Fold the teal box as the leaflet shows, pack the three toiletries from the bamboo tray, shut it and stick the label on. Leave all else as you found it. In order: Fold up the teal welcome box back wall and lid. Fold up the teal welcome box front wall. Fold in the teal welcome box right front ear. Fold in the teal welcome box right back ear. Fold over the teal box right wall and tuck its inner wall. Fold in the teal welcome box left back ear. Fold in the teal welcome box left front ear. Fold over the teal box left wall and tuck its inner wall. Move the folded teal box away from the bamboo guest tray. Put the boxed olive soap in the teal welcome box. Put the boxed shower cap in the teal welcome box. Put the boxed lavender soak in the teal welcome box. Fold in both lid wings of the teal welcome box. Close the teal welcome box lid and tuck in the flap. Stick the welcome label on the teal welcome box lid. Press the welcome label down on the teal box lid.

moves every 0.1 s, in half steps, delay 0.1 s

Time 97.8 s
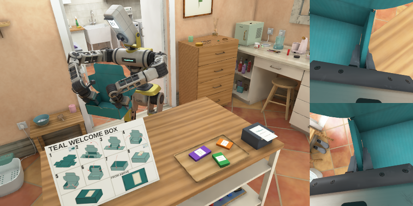C529 R392666565521584550592500461009e360598603 L446666541521584549592500462009e501602535

B466501459
R498500502 L496500502 B462502455
R500500502 B459502452
B456502448
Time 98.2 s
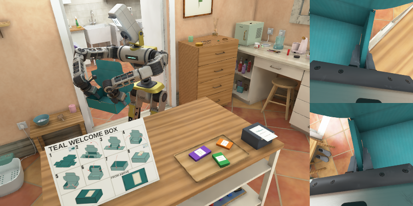C529 R390666588527584547586500449009e363598630 L440666557527584546586500450009e494602545

B453502444
B450503441
B448503438
B445503434
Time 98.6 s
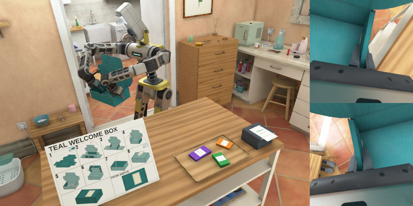C529 R392666615534584542578500437009e370598656 L437666577534584542578500437009e489602555

R500500500 L498498502 B442504431
B440504428
B438504426
R500500500 B436504424
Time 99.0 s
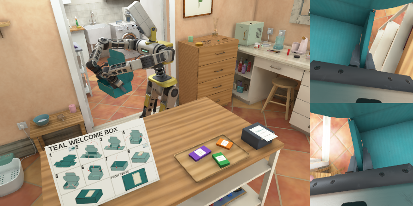C529 R401666651542584534563500422009e387599695 L437666605542584534563500422009e483602572

B434505422
L500500502 B432505419
B430506417
L500500502 B429506416
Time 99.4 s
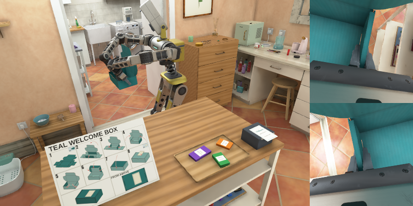C529 R423666694550584522540500408009e426598744 L445666640549584521540500408009e481602598

B428506415
B428505414
B427506412
R500500500500504496500 B426506412
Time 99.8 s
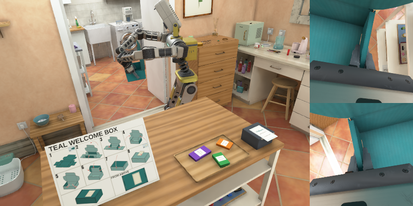C529 R455666728554584508515500401009e470598776 L462666670553584508515500401009e486602620

B426506411
B426506411
B426506411
B426506412
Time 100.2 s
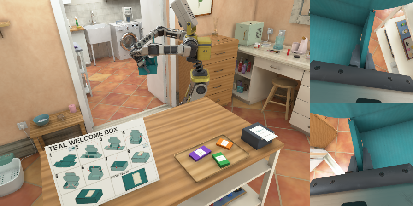C529 R489666751554584495492500400009e509599792 L483666693554584496492500400009e494602636

B426506413
B427506413
B428505414
B429505415
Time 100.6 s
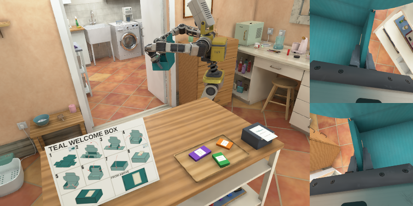C529 R534666766551584481466500406009e563599800 L513666711551584482467500406009e508602654

B430505417
B431505418
B433505420
B435505422
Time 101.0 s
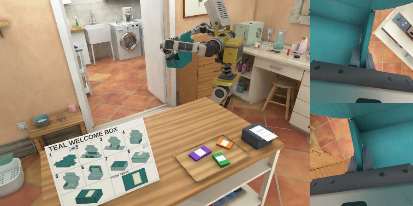C529 R584666769544584468442500419009e628599792 L548666722544584469442500419009e530602669

B437505425
R498500498 B438504427
B441503430
B444503433
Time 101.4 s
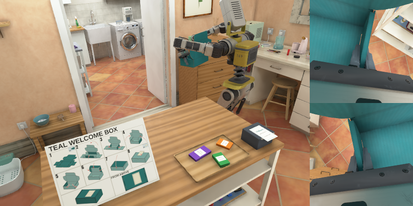C529 R618666762537584460427500432009e661599779 L574666723537584461427500431009e544602675

B446503436
B448503439
B451503442
B455503446
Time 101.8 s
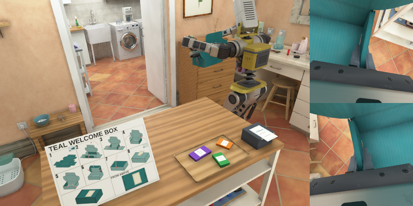C529 R649666750529584454416500447009e695599758 L599666720529584455416500446009e561602678

L500500502 B458502450
B461501453
B464501457
B468501461
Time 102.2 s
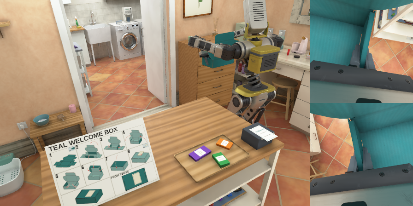C529 R674666735521584450408500461009e724599732 L620666714521584450408500461009e577602678

B471501466
L500500500 B475501470
R498500500 B478501474
B482500479
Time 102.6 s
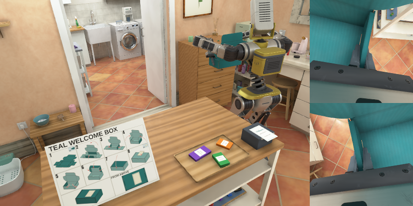C529 R687666725517584448405500470009e736599717 L630666708516584449405500469009e585602677

B486500483
R498502502496504500500 L500500502 B490500488
B493500492
hold
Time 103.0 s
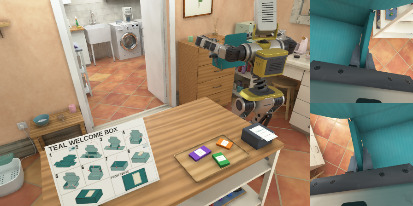C529 R692666720515584447404500473009e741599710 L635666706514584448404500473009e588602676

B495500504
B488500516
B478499528
B469499540
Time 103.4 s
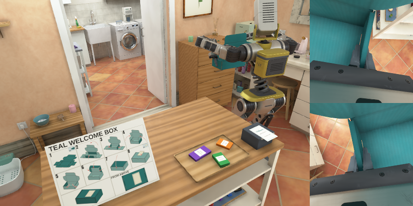C529 R688666716517584448405500469009e738599707 L632666699516584449405500469009e587602667

R500498498 B461498550
L500498498 B455498560
R498498498 B449497567
B445496573
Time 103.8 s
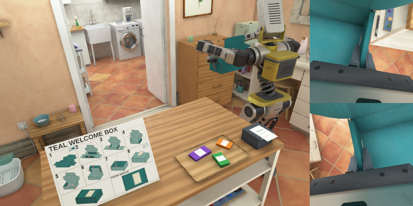C529 R677666699524584451410500456009e729599700 L624666675524584452411500455009e584602642

L502500500504500502500 B442496576
L504500500 B441496578
B441496578
B442495576
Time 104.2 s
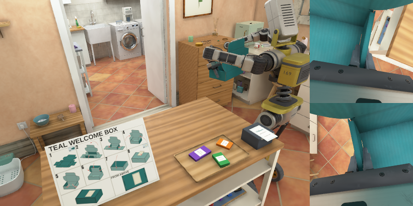C529 R666666671535584458423500436009e716599684 L619666634534584459423500436009e588602594

B445496572
B450497566
B457498558
L500500504 B464498549
